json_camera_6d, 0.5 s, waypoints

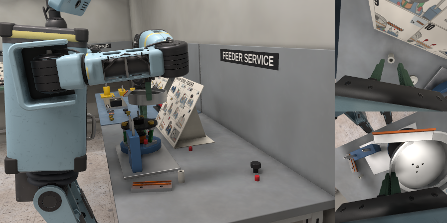R -73 -57 1229, 5 97 24, -13 -23 96, 3. L -126 25 1652, 7 97 24, 39 20 -90, 37. Base. Camera 494, -6 -97 -24
{"right": {"position": [-0.073, -0.057, 1.229], "rotation": [-0.991, 0.079, -0.111, -0.127, -0.230, 0.965], "gripper": 0.003}, "left": {"position": [-0.126, 0.025, 1.652], "rotation": [0.919, -0.153, 0.363, 0.388, 0.197, -0.900], "gripper": 0.037}, "base": [0.000, 0.000, 0.000]}

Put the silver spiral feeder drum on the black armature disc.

{"right": {"position": [-0.094, -0.043, 1.233], "rotation": [-0.914, 0.144, -0.380, -0.404, -0.206, 0.891], "gripper": 0.000}, "left": {"position": [-0.126, 0.025, 1.652], "rotation": [0.919, -0.154, 0.363, 0.388, 0.197, -0.900], "gripper": 0.037}, "base": [0.000, 0.000, 0.000]}
